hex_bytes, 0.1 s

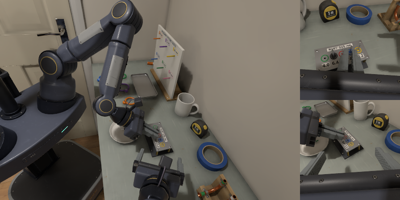R 76 476 254, 19 47 86, 98 0 -22, 110. L 66 520 374, 82 56 -6, -6 -2 -100, 7. Camera 591, 6 67 74, 100 -9 0

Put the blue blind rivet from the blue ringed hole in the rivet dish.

80080080080080080001281D8088428427DB7DFE76
